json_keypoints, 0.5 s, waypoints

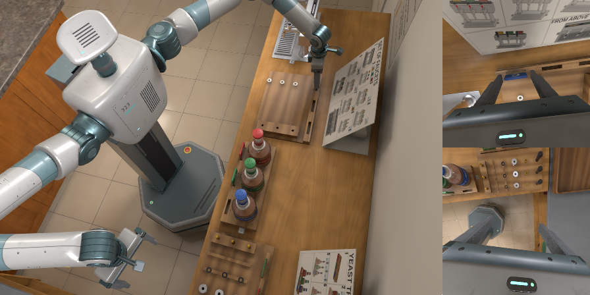R 427 -429 383, 0 0 -100, 0 -100 0, 128. L 550 631 86, 9 2 -100, 27 -96 0, 78. Base. Camera 819 -334 1345, -34 31 -89, 84 52 -14
{"right": {"points": [427.5, -429.2, 503.4, 427.2, -355.1, 383.5, 427.3, -503.1, 383.4]}, "left": {"points": [538.5, 628.2, 205.1, 562.8, 583.6, 85.8, 536.7, 678.3, 85.5]}, "base": [0.0, 0.0, 0.000]}

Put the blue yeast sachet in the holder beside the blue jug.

{"right": {"points": [427.2, -429.5, 503.3, 427.0, -355.3, 383.4, 427.1, -503.3, 383.2]}, "left": {"points": [538.4, 628.8, 203.8, 559.7, 595.3, 84.5, 539.7, 667.9, 84.3]}, "base": [0.0, 0.2, 0.000]}
